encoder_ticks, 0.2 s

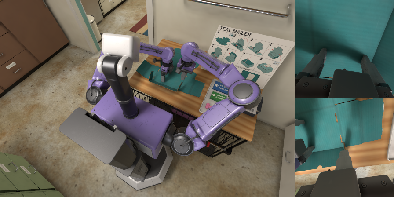R joints 134 29 60 101 -25 -95 86, 462 -94 117, 0 0 -100, 2 -100 0, 0. L joints 119 18 60 91 -37 -85 -6, 503 43 15, 0 0 -100, -100 2 0, 85. Torso joints 437. Base. Camera -126 -226 798, 43 31 -85, 50 -86 -7
3574,2379,2732,3200,1768,964,3027,0,3401,2249,2725,3081,1631,1086,1982,85,437,0,0,2048

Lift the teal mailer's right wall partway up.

3568,2430,2714,3146,1772,908,2964,0,3391,2244,2716,3080,1617,1101,1990,86,436,0,0,2048
